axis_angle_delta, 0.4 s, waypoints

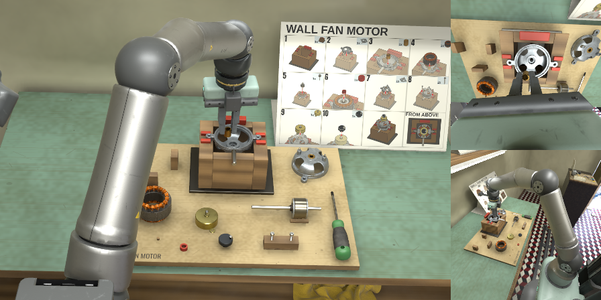R 557 -223 165, 0 1 -100, 13 -99 -1, 14. Base. Camera -701 -164 1191, 76 -3 -65, -1 -100 4

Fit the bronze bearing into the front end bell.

position: 1.9 -1.4 -1.6; rotation: -0.02 -0.01 -1.00 7.0; gripper: 0.0
base: 0.0 0.0 0.0
